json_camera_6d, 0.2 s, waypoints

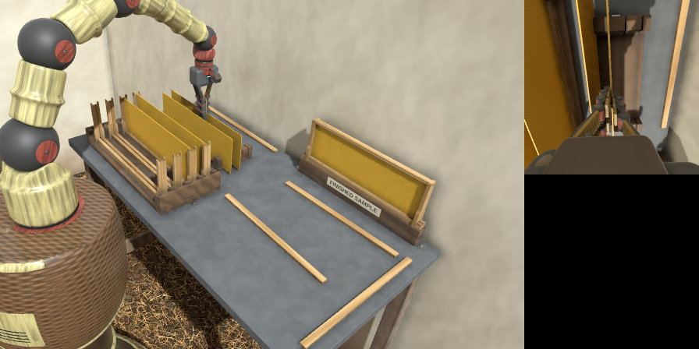R -215 -227 1597, -8 82 57, 74 -34 59, 2. Base. Camera 895, 8 -81 -58
{"arm": {"position": [-0.215, -0.227, 1.597], "rotation": [-0.670, -0.469, 0.575, 0.738, -0.336, 0.585], "gripper": 0.002}, "base": [0.000, 0.000, 0.000]}

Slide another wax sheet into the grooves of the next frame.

{"arm": {"position": [-0.212, -0.256, 1.577], "rotation": [-0.670, -0.470, 0.575, 0.738, -0.337, 0.585], "gripper": 0.000}, "base": [0.000, 0.000, 0.000]}
